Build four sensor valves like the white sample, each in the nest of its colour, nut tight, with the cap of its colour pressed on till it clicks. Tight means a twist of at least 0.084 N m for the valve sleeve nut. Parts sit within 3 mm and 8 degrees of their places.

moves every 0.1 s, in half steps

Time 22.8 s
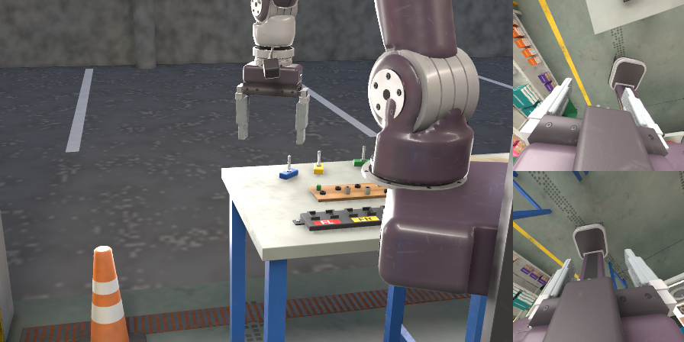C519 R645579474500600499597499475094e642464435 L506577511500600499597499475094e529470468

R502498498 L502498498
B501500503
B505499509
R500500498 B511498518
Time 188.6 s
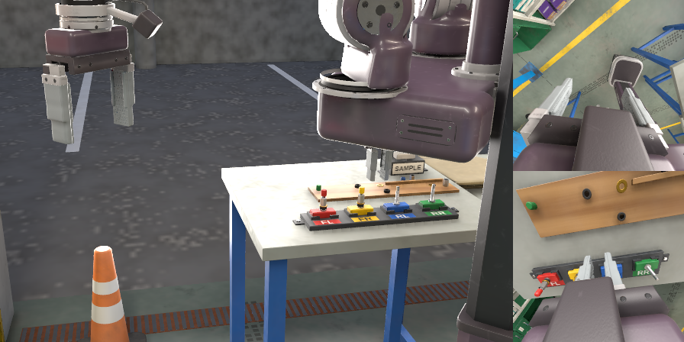C519 R574625595499600499597501523023e572498606 L446555443501600500554499584094e496451451

R550532577502502498500
R540526561
R527516543502502498500
R517510526
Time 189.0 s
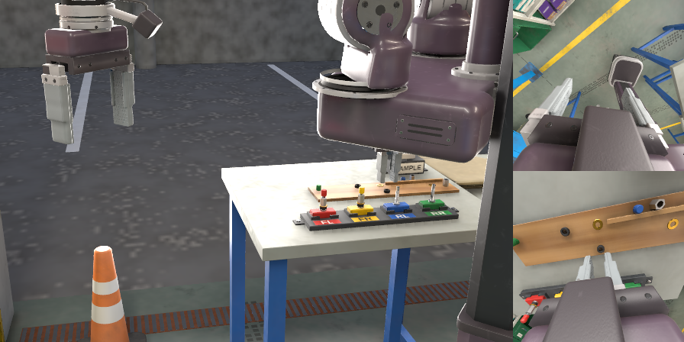C519 R583631608500600499598501522023e583503610 L446555443501600500554499584094e496451451

R508504512
hold
hold
hold
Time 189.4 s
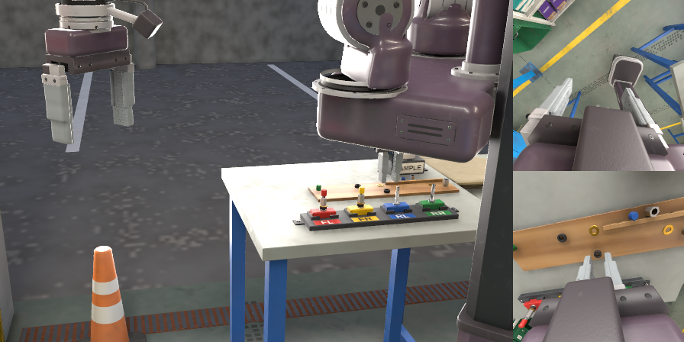C519 R584632610500600500598500521023e583504610 L446555443501600500554500584094e496451451

hold
hold
R500498498
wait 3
R500516496
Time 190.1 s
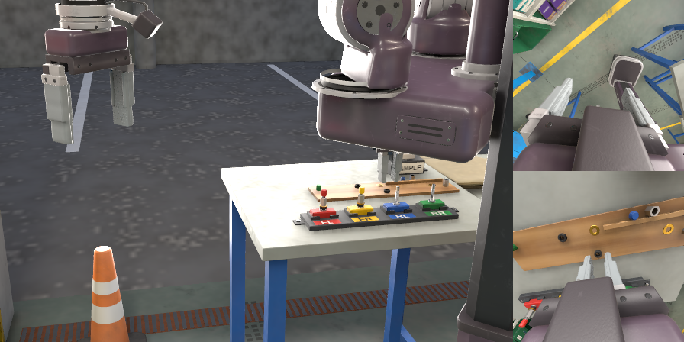C519 R584632610500600500598500521023e583504610 L446555443501600500554500584094e496451451

R500532496500498500500
R500534498
R500526498500498500500
R500514498
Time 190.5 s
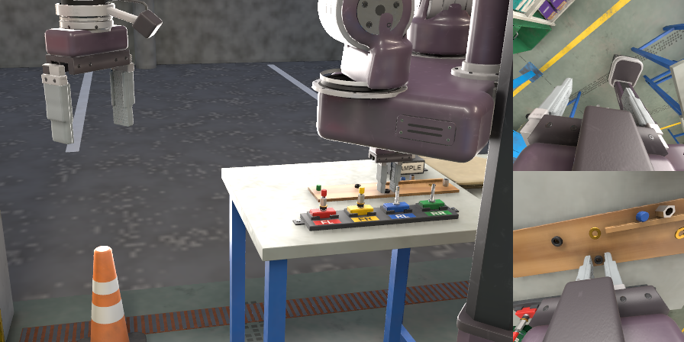C519 R584639609500600499597500522023e583511611 L446555443501600500554500584094e496451451

hold
hold
R500498498500500500497
R500498500500500500496
R502498500500500500497
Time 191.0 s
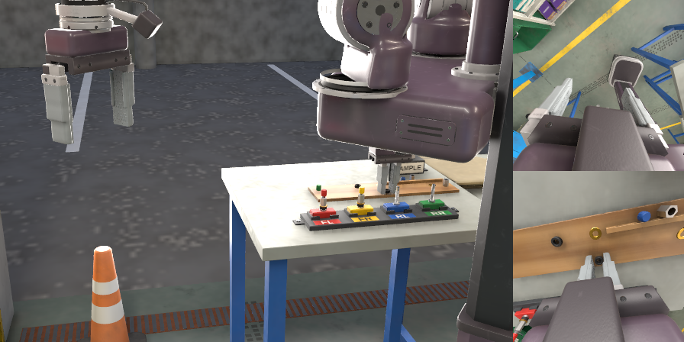C519 R583639609500600499597500523019e583511611 L446555443501600500554500584094e496451451

hold
R500498498500500500497
R500498498
R502498498502500500497
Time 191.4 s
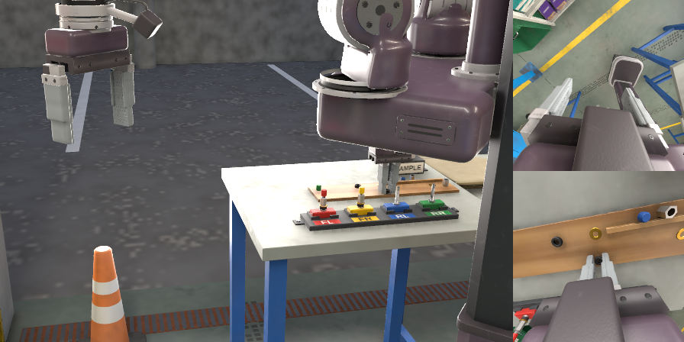C519 R583639610500600499597500523015e583511611 L446555443501600500554500584094e496451451

hold
hold
hold
R500484500
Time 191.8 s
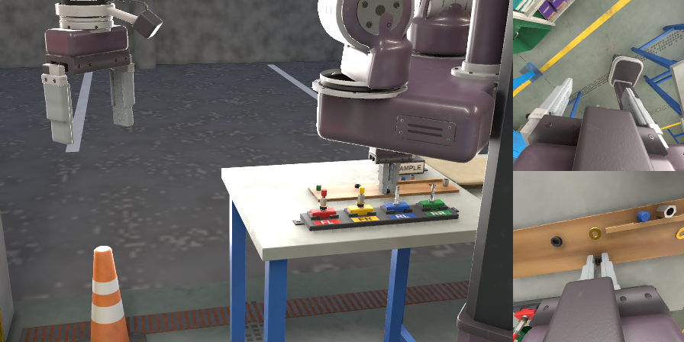C519 R584639609500600500597500523014e583511611 L446555443501600500554500584094e496451451

R500466496
R500440484
R499422466
R498426436
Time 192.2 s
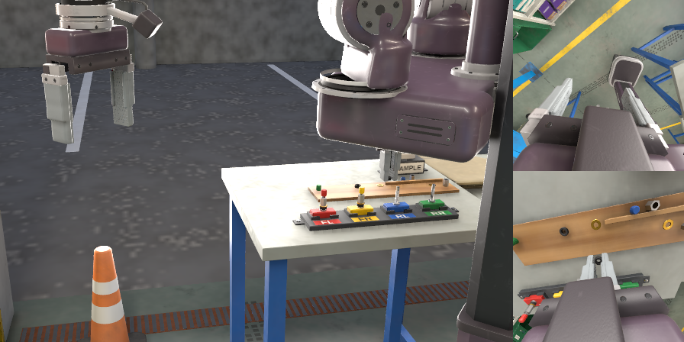C519 R583627607500600501597500522014e582500609 L446555443501600500554500584094e496451452

R498440408498498500500
R497454398e494468484 Le500502500
R497462400500498500500
R498474414
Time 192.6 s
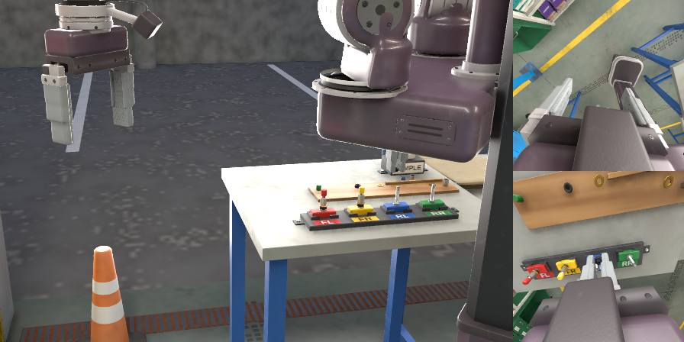C519 R582616587500600501597499524014e581491605 L446555443501600500554499584094e496451452

R498484434
R499500460498498502500
R500512482
hold
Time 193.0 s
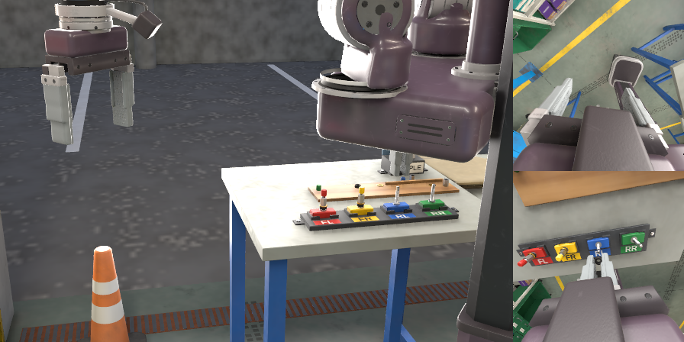C519 R582616577500600500597500525014e580494604 L446555442501600500554499584094e496451452

hold
R502500500
hold
R502502498
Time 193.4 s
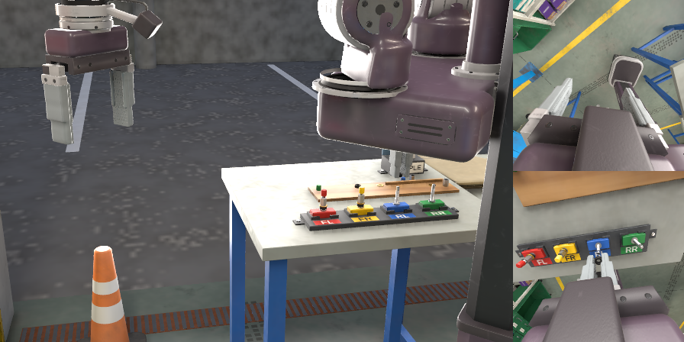C519 R582616578500600500597500525014e580494604 L446555443501600500554499584094e496451452

R502514498500500498500
R502526498
R500526498
R500520498
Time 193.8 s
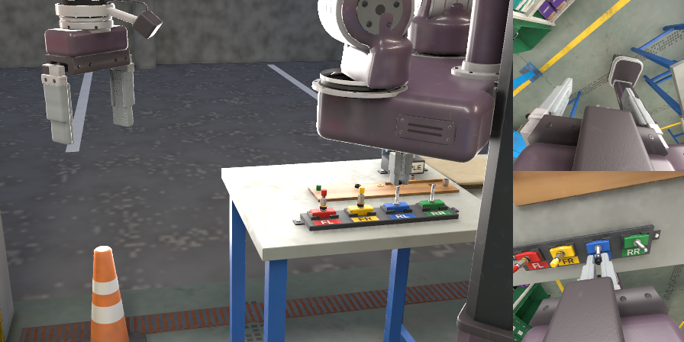C519 R582621577500600500597500524014e579499605 L446555443501600500554499584094e496451452

R502520498
R502524500
R502532500
R500540500
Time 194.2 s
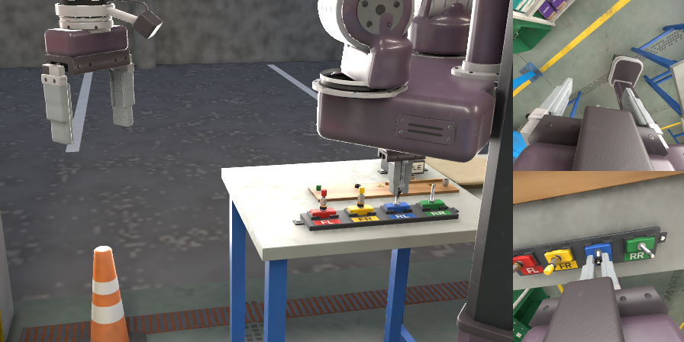C519 R582627577500600500597500525014e579505606 L446555443501600500554499584094e496451452

R500538500
R502528500
R502514500
R502504498502500500496
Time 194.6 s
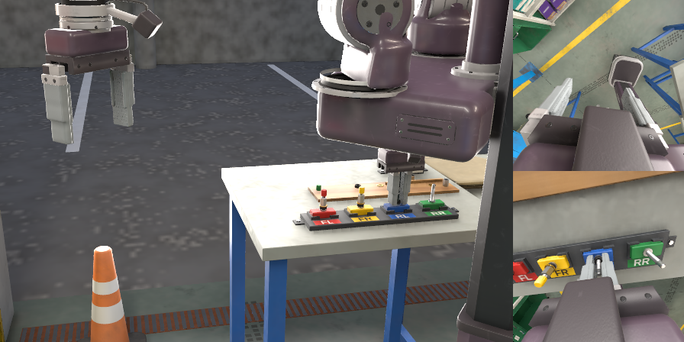C519 R582633577500600500597500525015e579512606 L446555443501600500554499584094e496451452

R500498500502500500508
R500498498
hold
hold
hold
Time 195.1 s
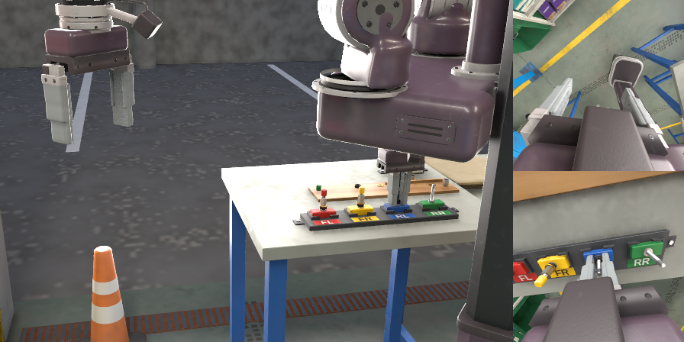C519 R582633577501600501597499524015e579512606 L446555443501600500554499584094e496451452

R502500500500500500510
R502500500500500500509
hold
hold
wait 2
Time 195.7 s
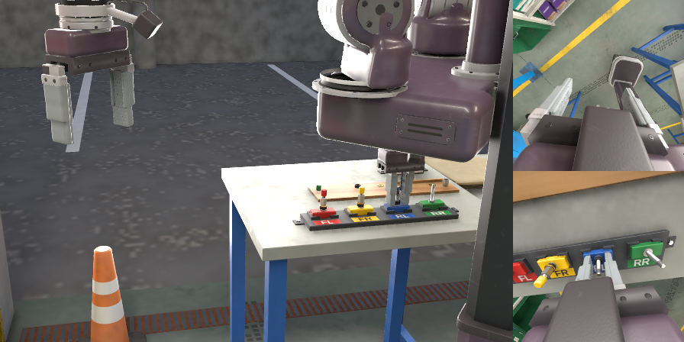C519 R582633577501600501597499524024e579512606 L446555443501600500554499584094e496451452

R500482498
R500464502500504500500
R500442516500520500500
R501432532500542500500
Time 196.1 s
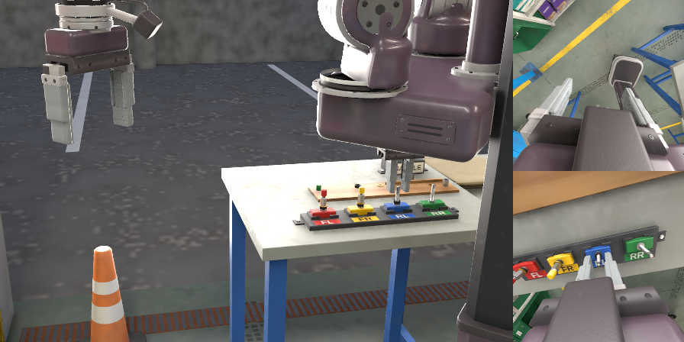C519 R582624580501600501599499515024e579504606 L446555443501600500554500584094e496451452

R501458558500570502500
R500494578500594502500
R500516590500606502500
R500526594500602502500
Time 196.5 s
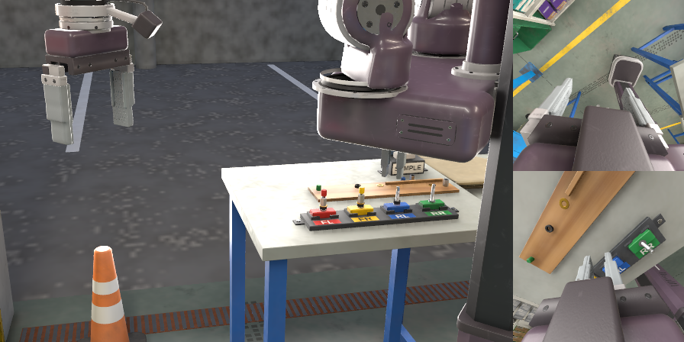C519 R582623596500600500586500449024e580496606 L446555443501600500554499584094e496451451

R501530600500584502500
R499530600502560500500
R498526590502536500500
R498520572502520502500
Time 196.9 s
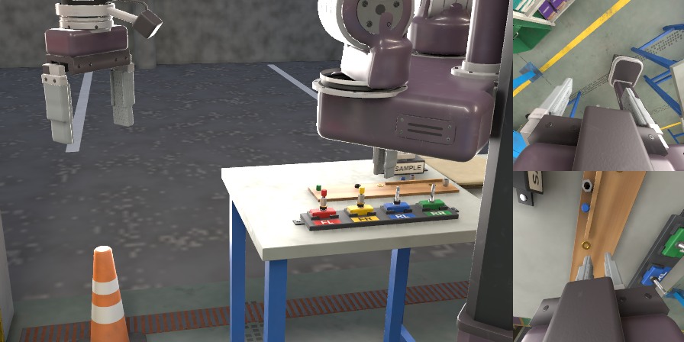C519 R582630616500600500560499420024e581502610 L446555443501600500554499584094e496451451

R501512546502510502500e502516516 Le500502500
R501506528e500512514
R500502512e500506506
R502500502500500500500e500502504
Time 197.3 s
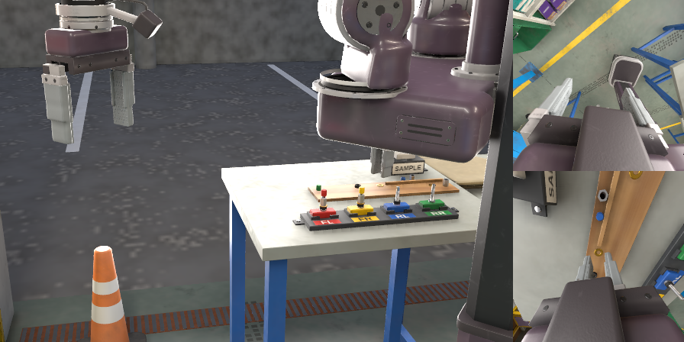C519 R582632622500600500557500418024e581505613 L446555443501600500554500584094e497451452

R502498498
hold
hold
R502506498500504500500
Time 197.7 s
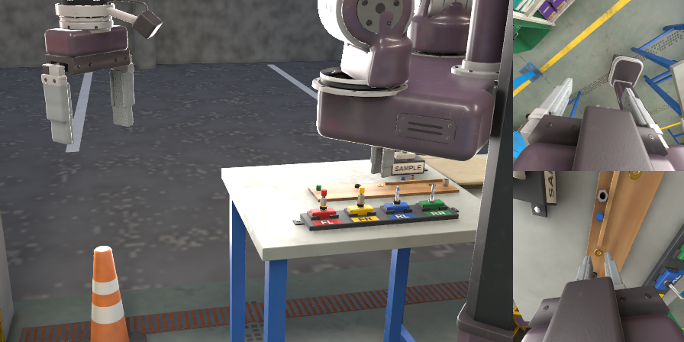C519 R582632622500600500557500418024e581505613 L446555443501600500554500584094e496451451

R502518498500508500500
R502528498502512500500
R500530500502514500500
R500524498500512500500
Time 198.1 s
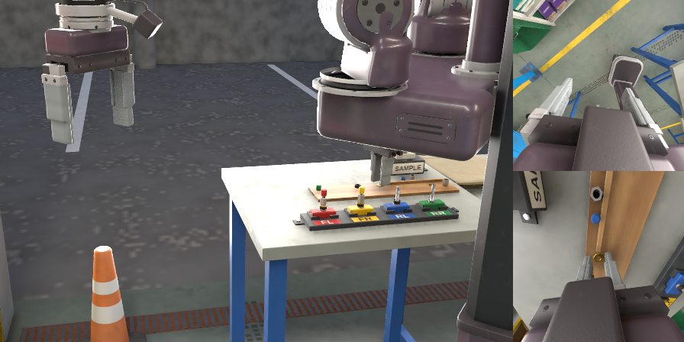C519 R582638622500600500549500413024e581510614 L446555443501600500554500584094e496451452

R502514498500508500500
R502506500
hold
hold
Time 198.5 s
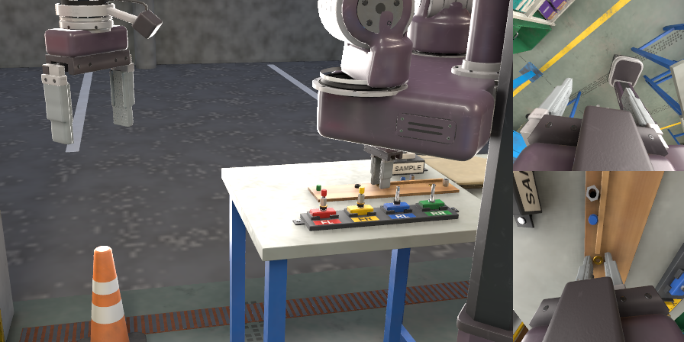C519 R582639621500600500547500412024e581512614 L446555443501600500554499584094e496451451

hold
R500500500500500500476
hold
hold
R502500498
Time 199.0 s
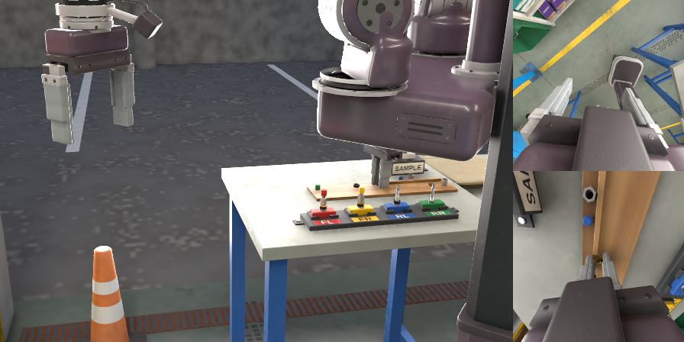C519 R582639622500600500547500412018e581512614 L446555443501600500554500584094e496451451

hold
hold
R502480498
R502460492502498500500
R501436468500490500500e499436476
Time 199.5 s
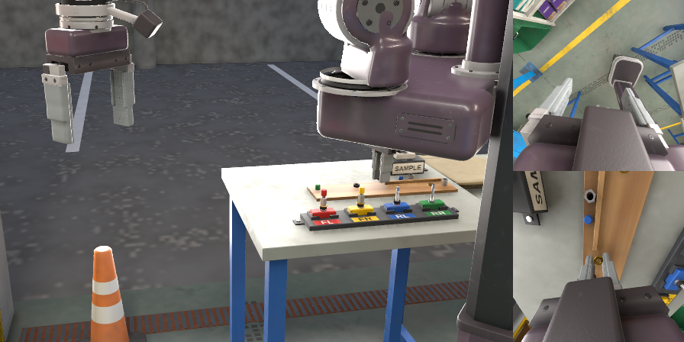C519 R582634621500600501548500412018e581508613 L446555443501600500554500584094e496451452

R502422436500478500500
R502430402500466500500
R503450378498460500500
R503462372498456500500
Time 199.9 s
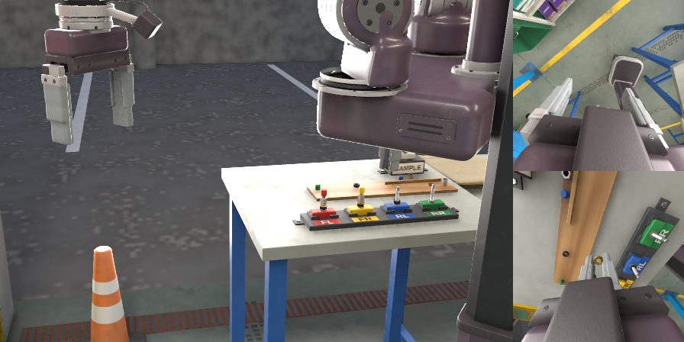C519 R582620600500600501568501427018e581494607 L446555442501600500554500584094e496451452

R503466376498456498500
R503470392498462498500
R502478414498470500500
R503496448498482500500
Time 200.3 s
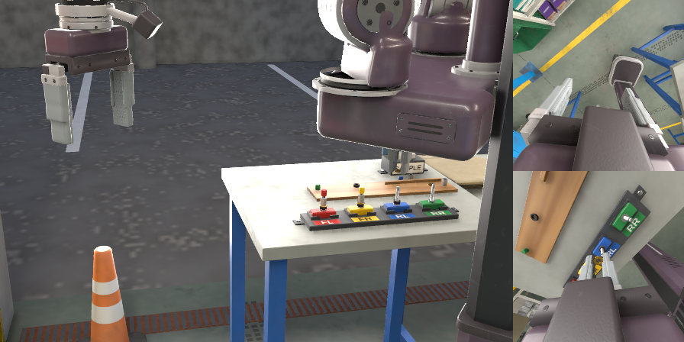C519 R582615579500600501585500447018e580491602 L446555443501600500554500584094e496451452

R501512474500492500500
R502512492
hold
hold
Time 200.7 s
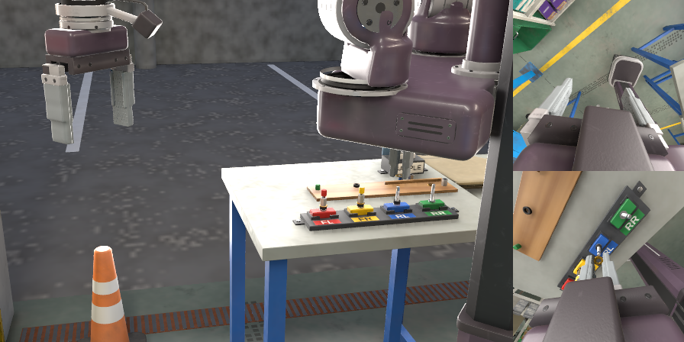C519 R582617578500600501586500448018e580494602 L446555443501600500554500584094e496451451

hold
R500514496498500500500
R498526494
R500526496
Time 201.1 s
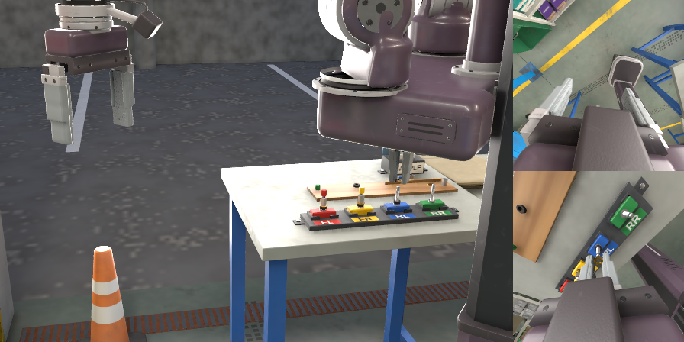C519 R582620577500600500586500448018e579497603 L446555443501600500554499584094e496451451

R500522498
R500520500500500500500
R502522500
R502526500
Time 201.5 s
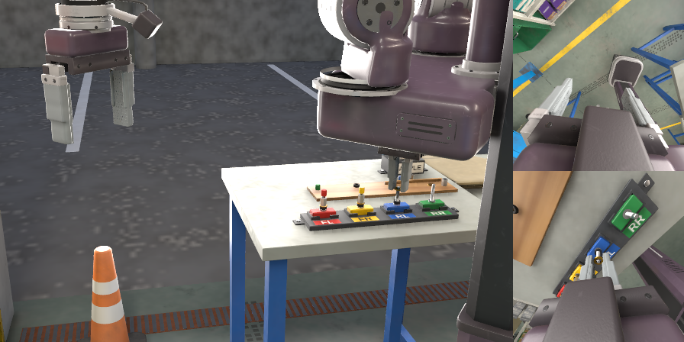C519 R582625577500600499586500448018e579503604 L446555443501600500554499584094e496451451

R500530500
R500528498
R502524498
R502514500
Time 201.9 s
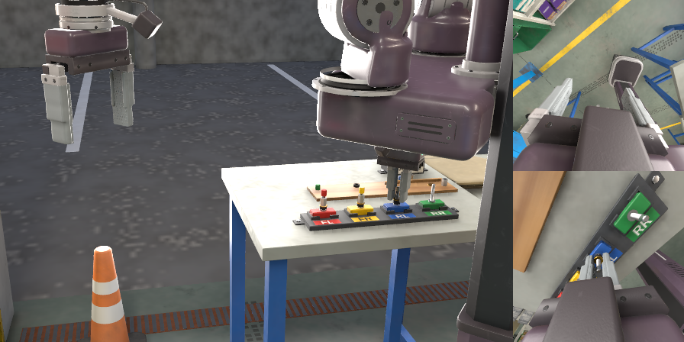C519 R582631577500600500586500448018e579509605 L446555443501600500554499584094e496451451

hold
hold
hold
R500498498500500500510
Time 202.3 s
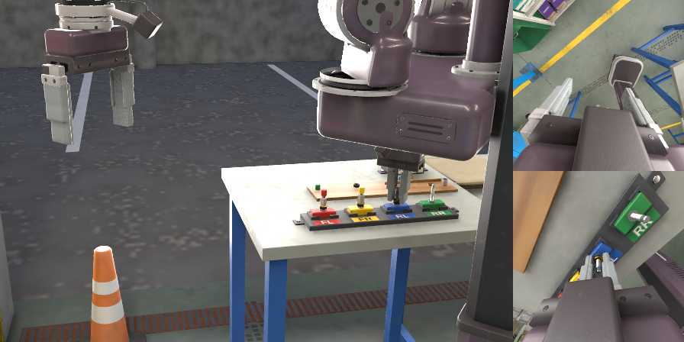C519 R582631577500600500586500448018e579510605 L446555443501600500554499584094e496451451

R500498498500500500506
hold
hold
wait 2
R502482500
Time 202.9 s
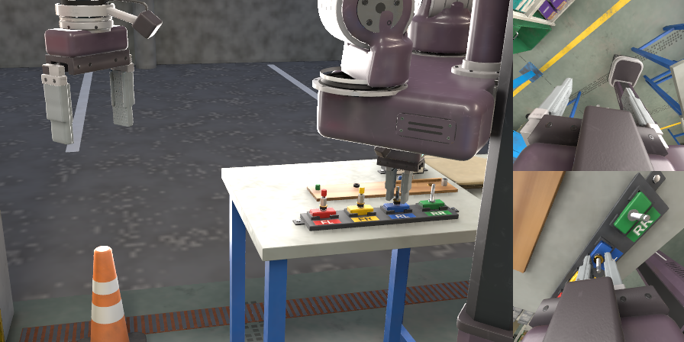C519 R582631577500600500586500448024e579510605 L446555443501600500554499584094e496451451

R504464504500494500500
R510446516500468500500
R519440532500438500500
R527460545498412500500
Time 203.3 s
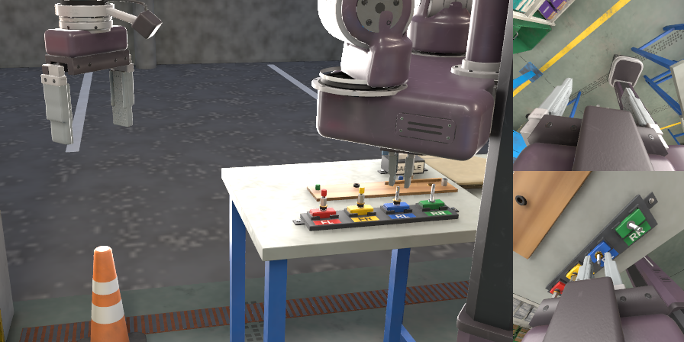C519 R583621581500600500595500469024e583498604 L446555443501600500554499584094e496451452

R533488551498398498500
R535504557500390498500
R535510557500388500500
R541514559500390500500
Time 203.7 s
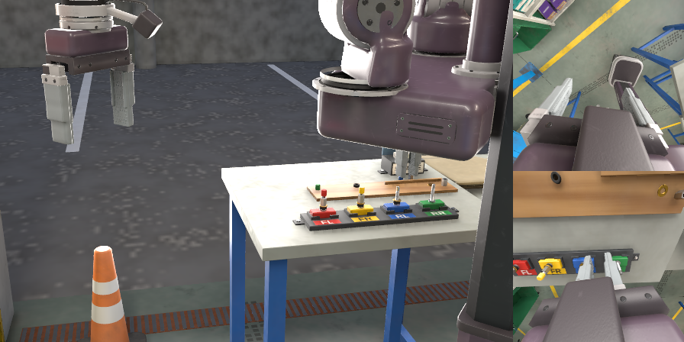C519 R590621592500600500589500545024e591495605 L446555443501600500554499584094e496451451

R550516563500394498500
R566518572500408498500
R578522580500428498500
R582522574500450500500
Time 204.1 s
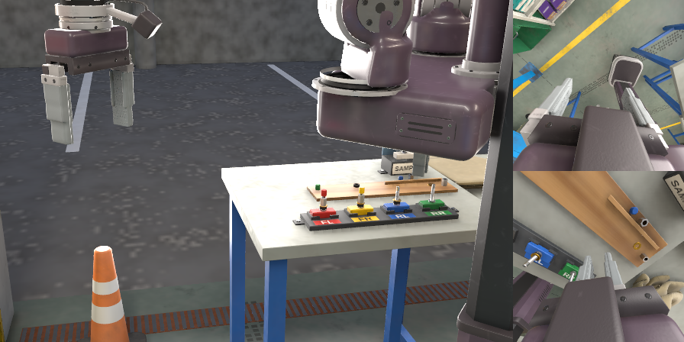C519 R604625607500600499542501591024e603498606 L446555443501600500554499584094e496451451

R580520564502466500500
R575516552502476500500
R567514542502478498500
R553510533502480498500
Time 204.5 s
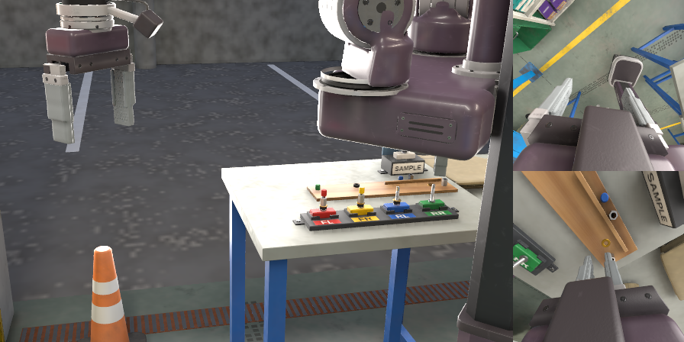C519 R620630619500600499521501598024e613504606 L446555443501600500554499584094e496451451

R535506521502482498500
R518502510500488500500
hold
hold
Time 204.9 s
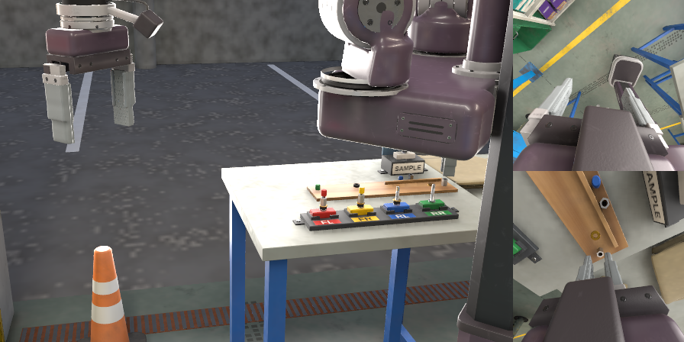C519 R625631622500600499512501599024e616506606 L446555443501600500554500584094e496451451

hold
hold
hold
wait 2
R496506504502502500500
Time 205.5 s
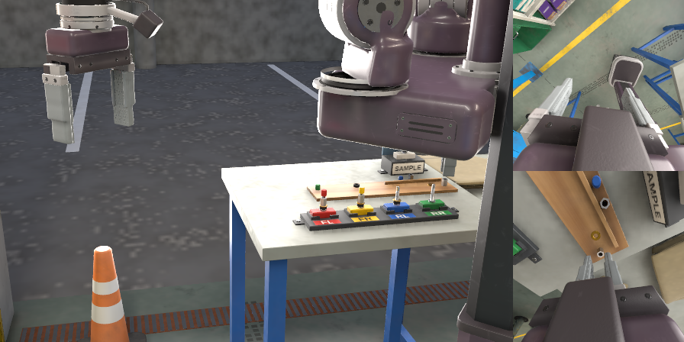C519 R625631622500600499512501599024e616506606 L446555443501600500554500584094e496451451

R494514508502504500500
R496526504
R500530502
R500526500
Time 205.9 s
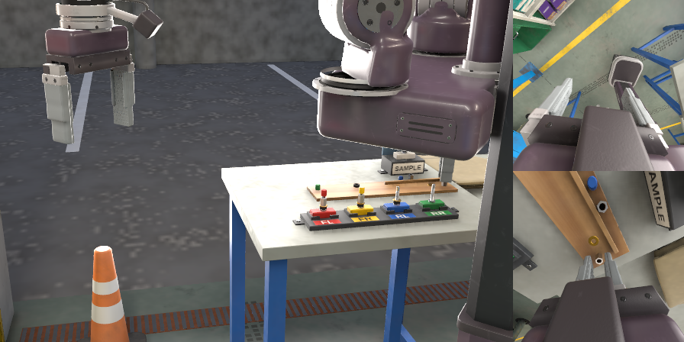C519 R624636623500600500514500599024e616511607 L446555443501600500554500584094e496451451

R500514500502500498500
R500506498
hold
hold
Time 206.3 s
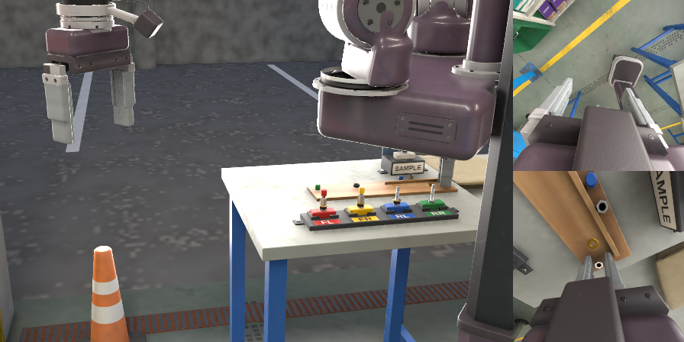C519 R624638623501600500514500599024e615513607 L446555443501600500554500584094e496451451

hold
hold
hold
R500498500
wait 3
R500498498500500500476
hold
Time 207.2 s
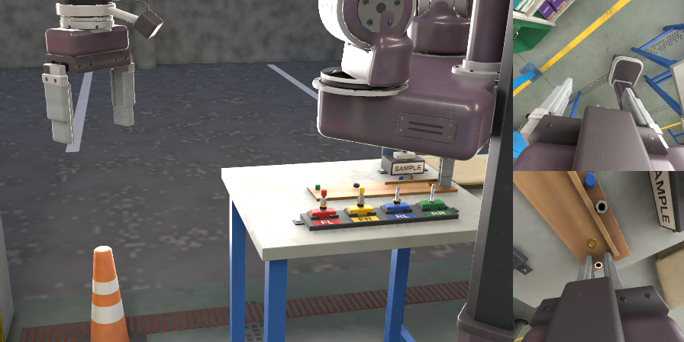C519 R624638623501600500514500599012e615513607 L446555443501600500554500584094e496451451

hold
hold
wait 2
R500482498
R496464494500498500500
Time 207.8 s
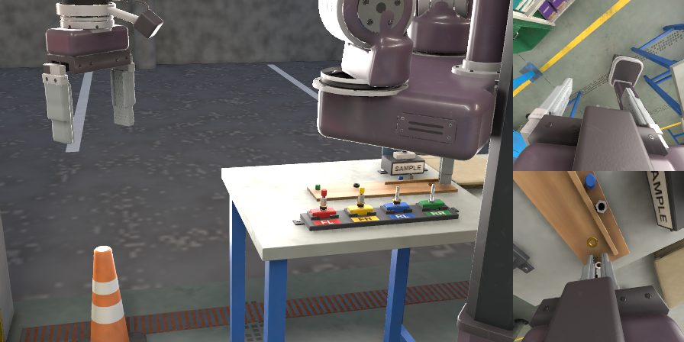C519 R624636623501600501514499599012e615512607 L446555443501600500554500584094e496451451

R477450473498490500500
R453446445498480500500
R434450426500476502500
R422460412498474502500
